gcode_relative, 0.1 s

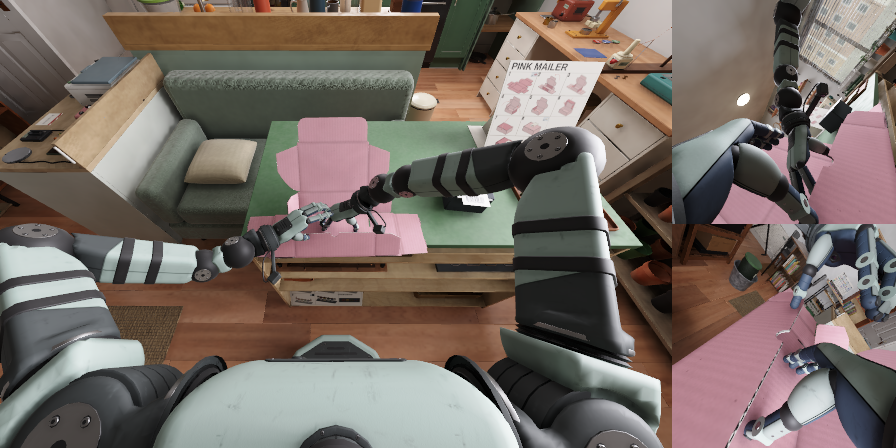R 477 -13 863, 2 2 -100, 7 100 2, 81, tips 14 -8 103, 18 88 104, 4 90 105, -11 90 102. L 431 44 946, 41 -63 -67, -36 56 -75, 81, tips 5 12 101, 17 -89 104, 3 -89 106, -10 -90 102. Base. Head 0 57. Camera 120 -1 1441, 54 0 -84, 0 -100 0

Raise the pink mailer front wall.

T1 G91 G1 X-0.4 Y0.3 Z0.2 A0.0 B0.0 C0.0 S69.5
T2 G91 G1 X-11.8 Y3.6 Z2.8 A-3.3 B-1.9 C0.7 S80.2
